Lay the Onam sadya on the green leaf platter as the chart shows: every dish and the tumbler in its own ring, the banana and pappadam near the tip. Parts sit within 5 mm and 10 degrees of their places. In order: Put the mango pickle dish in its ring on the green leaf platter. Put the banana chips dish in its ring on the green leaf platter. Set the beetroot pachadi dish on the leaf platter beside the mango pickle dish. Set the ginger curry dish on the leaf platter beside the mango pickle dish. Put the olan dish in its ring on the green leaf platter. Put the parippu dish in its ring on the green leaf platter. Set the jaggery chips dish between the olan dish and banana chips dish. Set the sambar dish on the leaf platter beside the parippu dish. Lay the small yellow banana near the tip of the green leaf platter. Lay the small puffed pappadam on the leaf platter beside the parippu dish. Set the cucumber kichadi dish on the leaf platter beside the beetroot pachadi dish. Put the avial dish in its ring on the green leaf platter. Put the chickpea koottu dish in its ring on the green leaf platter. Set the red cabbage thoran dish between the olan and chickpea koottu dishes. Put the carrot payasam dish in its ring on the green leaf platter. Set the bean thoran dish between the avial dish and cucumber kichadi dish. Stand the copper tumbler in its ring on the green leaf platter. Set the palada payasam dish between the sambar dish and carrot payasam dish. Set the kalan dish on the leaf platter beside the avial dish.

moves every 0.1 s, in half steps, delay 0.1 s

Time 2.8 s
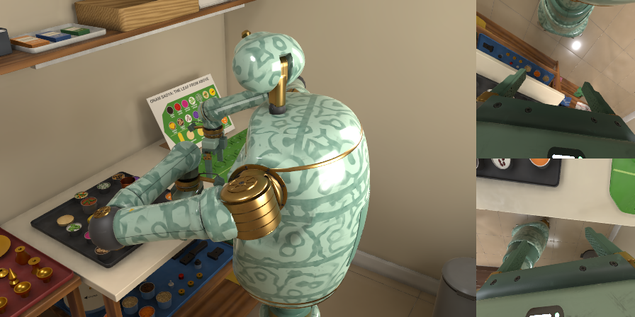C529 R472706607499600500527500596110e541641629 L460699513500600500474500403110e427653450

hold
B501499497
B503495491
B506490482
B508485472
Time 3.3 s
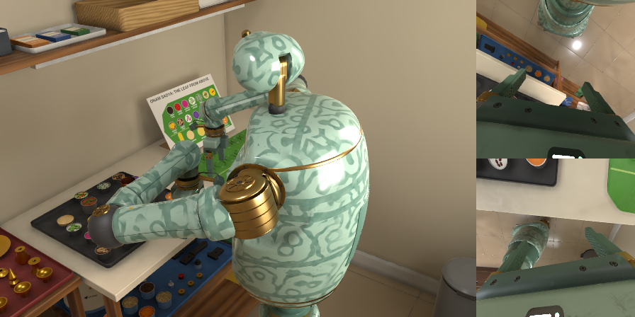C529 R475706611499600501530500595110e544641631 L460699517500600500471500404110e425653455

B511480463
R501500501 B513475456
B515471448
B517467441
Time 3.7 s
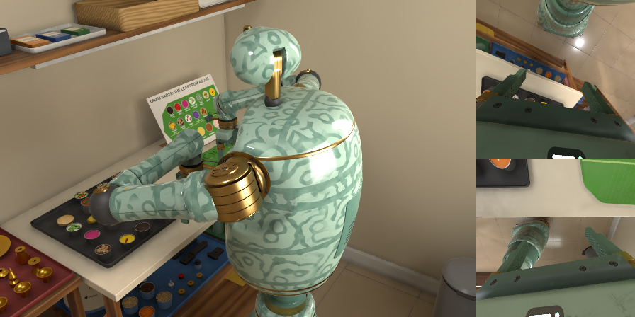C529 R489706629500600501543500590110e561641639 L462699538500600500458500409110e419653481

B518464435
B520461430
B521459426
B521457422
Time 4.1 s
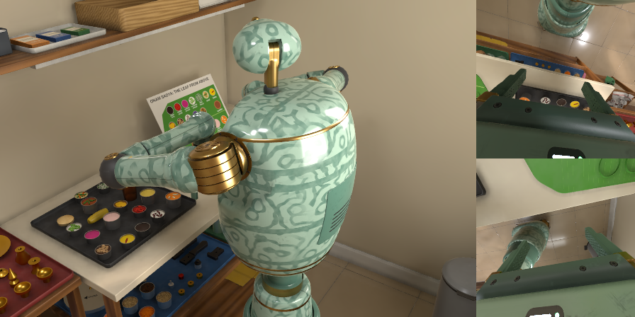C529 R516706653500600501561500579110e588641648 L470699570500600500440500420110e417653523

B522455420
B523455419
L503498500 B522456421
B521456422
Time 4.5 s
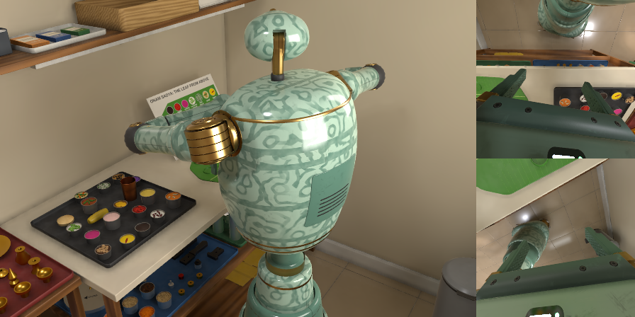C529 R554706673500600501578500562110e622641650 L489699604500600500422500437110e426652572

B521458426
B521460428
B519463433
B517465439
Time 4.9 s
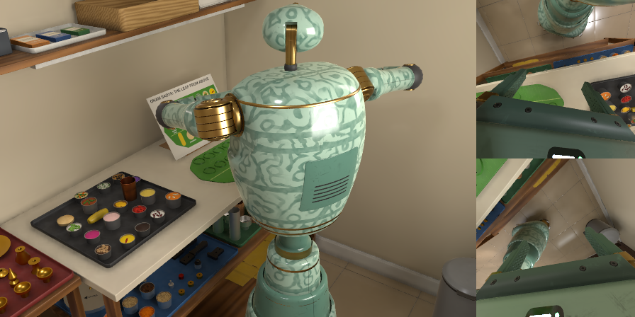C529 R595706683500600501591500541110e652641645 L515699632500600500409500458110e443652611

B516469444
B514474452
B512478460
B509483469
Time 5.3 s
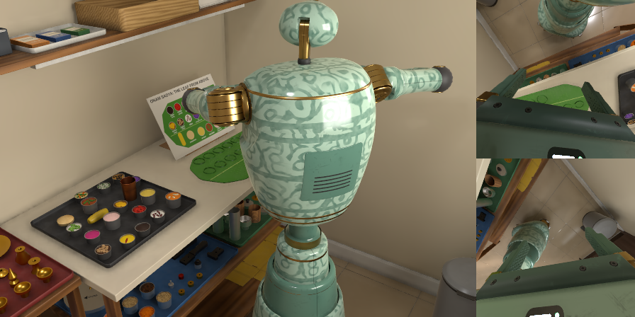C529 R616706684500600501596500529110e672641638 L531699643500600500405500470110e460652636

B507487477
B504492486
hold
hold
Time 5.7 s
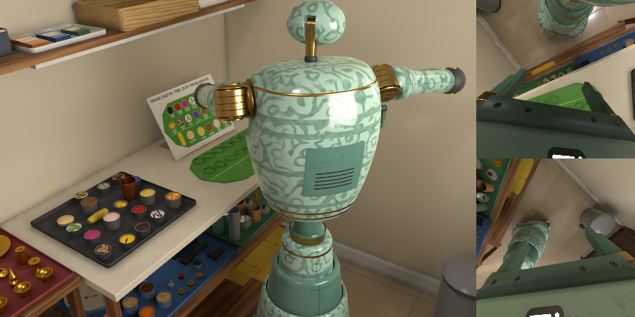C529 R625706684500600501597500525110e678641635 L538699647500600500403500474110e466652643

hold
R500500500
hold
R501502499
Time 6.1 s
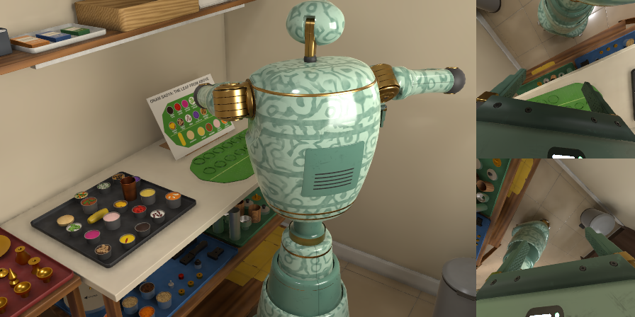C529 R624706684500600501597500525110e678641635 L537699647500600500403500474110e466652643

hold
hold
hold
R500500500
R500508500e500510500 L499508499e496470513
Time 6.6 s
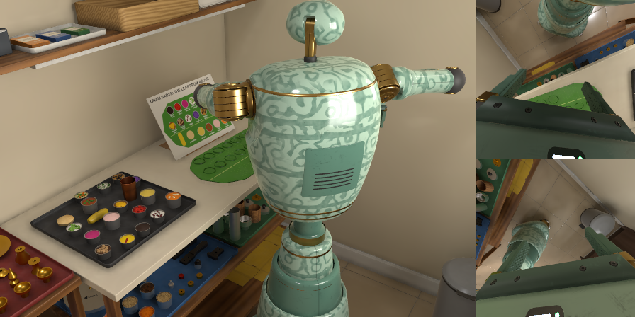C529 R624707683500600501597500525110e678641635 L537699647500600500403500474110e466652643

R499522499e500524503 L499524499e495446523
R500538500e500536503 L499540501e498460523
R500548503e499540504 L500552503496500499500e499508516
R500554500e500542506 L499560501e497546509
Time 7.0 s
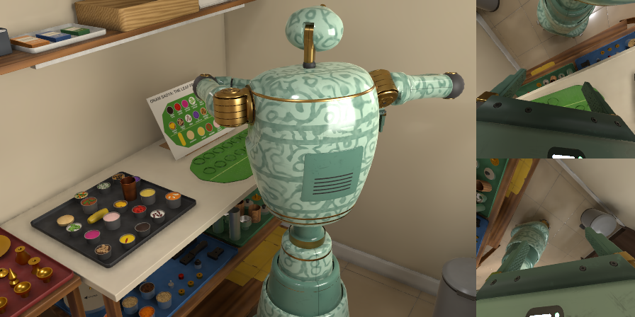C529 R624716684500600501597500525110e678648636 L537709647500600499403500474110e465647647

R500544500500500500500e502536504 L499552501496500499500e497554509
R499538499e502534504 L499546501496500499500e497552509
R500540497e502534504 L499548501496500499500e497552509
R501540499e502532504 L499548501e497552509
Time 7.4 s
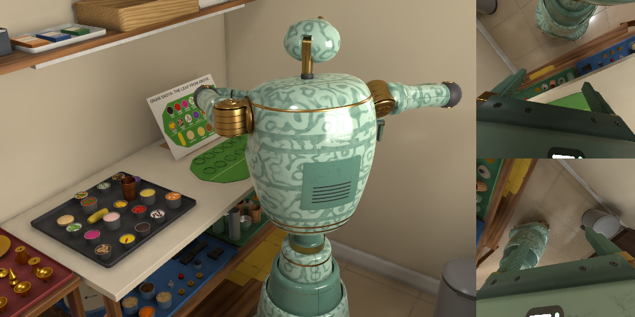C529 R624725683500600500597500525110e678656636 L537719648501600496403500474110e465659649

R500536500e502530504 L499546501497500500500e497550509
R499532499e502528504 L500540500496500499500e498544511
R499520499e503520503 L500528500e499534513
hold
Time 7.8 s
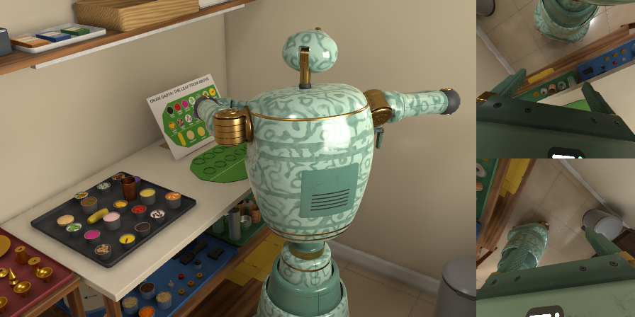C529 R624732683500600501597500525110e678662637 L537728648502600494403500474110e464669652

hold
hold
R501502499
hold
